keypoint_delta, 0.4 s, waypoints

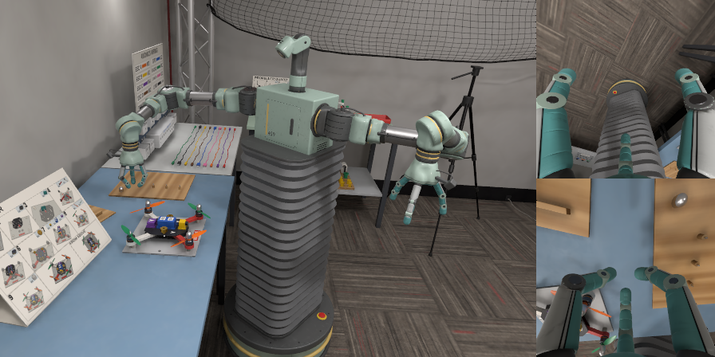R -505 706 1451, 1 100 0, 61 -1 79, 31, tips 0 -24 147, 20 12 147, -20 12 147. L 452 506 983, 0 100 0, -53 0 -85, 142, tips 0 82 147, 71 -41 147, -71 -41 147. Base. Camera 810, 3 41 91, 100 -6 0

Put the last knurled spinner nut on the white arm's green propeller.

R410534602516500496481500503i500500500m500500500 L500500500 B500500500
